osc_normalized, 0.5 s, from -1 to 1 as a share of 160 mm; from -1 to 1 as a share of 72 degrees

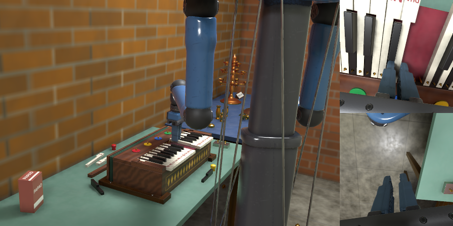R 405 -159 186, 0 0 -100, 24 97 0, 15. L 349 257 134, 2 2 -100, -86 50 0, 10. Base. Camera -1197 371 677, 96 -5 -27, -4 -100 4

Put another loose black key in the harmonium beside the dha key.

[0.000, 0.000, 0.000, 0.000, 0.000, 0.000, 0.68, 0.000, 0.000, 0.000, 0.000, 0.000, 0.000, 0.46, 0.000, 0.000, 0.000]
